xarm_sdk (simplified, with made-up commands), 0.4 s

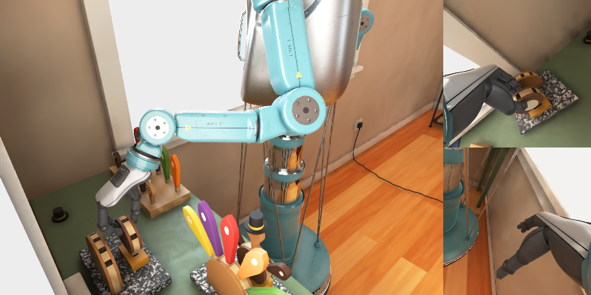R 21 -310 692, 0 0 -100, 96 29 0, 96, tips 15 -12 123, 21 106 124, 4 106 125. L 242 580 879, 0 -3 -100, -50 -87 3, 20, tips 14 -27 124, 21 -62 126, 4 -63 125. Base. Camera -123 963 1336, 30 -81 -50, -94 -34 -2
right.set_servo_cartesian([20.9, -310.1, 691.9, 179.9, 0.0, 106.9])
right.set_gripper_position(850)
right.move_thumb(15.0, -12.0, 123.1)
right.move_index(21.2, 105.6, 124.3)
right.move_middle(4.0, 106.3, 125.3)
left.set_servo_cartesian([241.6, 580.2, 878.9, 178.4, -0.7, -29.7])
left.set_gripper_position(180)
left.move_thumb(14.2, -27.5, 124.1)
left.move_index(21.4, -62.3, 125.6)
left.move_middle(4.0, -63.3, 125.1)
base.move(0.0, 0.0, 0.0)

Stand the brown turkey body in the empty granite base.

right.set_servo_cartesian([20.9, -310.2, 691.9, 179.9, 0.0, 106.9])
left.set_servo_cartesian([241.8, 580.1, 865.6, 178.5, -0.7, -29.8])
left.set_gripper_position(48)
left.move_thumb(15.0, -39.3, 121.2)
left.move_index(20.3, -54.8, 123.4)
left.move_middle(4.1, -59.8, 123.9)
